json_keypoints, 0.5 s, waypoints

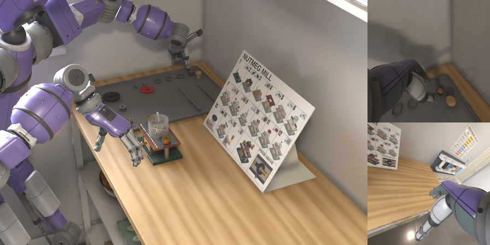R 458 -154 264, 0 0 -100, 100 0 0, 96, tips 15 -12 123, 21 106 124, 4 106 125, -13 107 122. L 290 754 58, 22 22 -95, 72 -69 1, 20, tips 15 -23 124, 15 -71 125, 6 -43 74, -10 -41 66. Base. Camera 1050 -1220 1120, -31 79 -54, 93 36 0
{"right": {"points": [457.5, -154.0, 384.3, 399.5, -154.4, 264.3, 515.5, -154.2, 264.3], "thumb": [14.9, -12.0, 123.1], "index": [21.1, 105.7, 124.2], "middle": [3.9, 106.3, 125.3], "ring": [-12.5, 106.7, 121.6]}, "left": {"points": [264.1, 728.0, 172.5, 304.8, 740.6, 58.6, 276.0, 768.0, 58.2], "thumb": [14.9, -22.6, 124.2], "index": [14.8, -71.4, 125.4], "middle": [6.5, -43.3, 73.7], "ring": [-9.8, -40.5, 65.9]}, "base": [0.0, 0.0, 0.000]}

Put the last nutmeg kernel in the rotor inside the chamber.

{"right": {"points": [457.7, -154.0, 383.9, 399.7, -154.3, 264.0, 515.7, -154.1, 263.9]}, "left": {"points": [281.7, 746.4, 143.5, 319.5, 761.4, 29.3, 294.5, 785.4, 29.4], "thumb": [14.9, -27.1, 124.2], "index": [14.8, -65.4, 125.4], "middle": [6.4, -43.5, 73.9], "ring": [-9.8, -40.5, 66.0]}, "base": [0.0, -0.1, 0.000]}
